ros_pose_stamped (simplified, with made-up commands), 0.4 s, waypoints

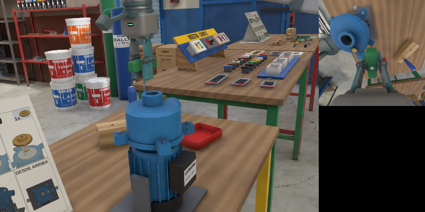R 876 115 310, 1 -2 -100, 98 -20 2, 20. Base. Camera 490 680 451, 50 -81 -31, -86 -51 -5
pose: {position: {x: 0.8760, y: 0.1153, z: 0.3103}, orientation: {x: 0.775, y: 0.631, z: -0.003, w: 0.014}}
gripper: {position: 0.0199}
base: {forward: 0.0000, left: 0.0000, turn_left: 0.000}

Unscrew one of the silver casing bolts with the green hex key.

pose: {position: {x: 0.8779, y: 0.1138, z: 0.3071}, orientation: {x: 0.979, y: 0.204, z: -0.009, w: 0.012}}
gripper: {position: 0.0110}
base: {forward: 0.0000, left: 0.0001, turn_left: 0.000}
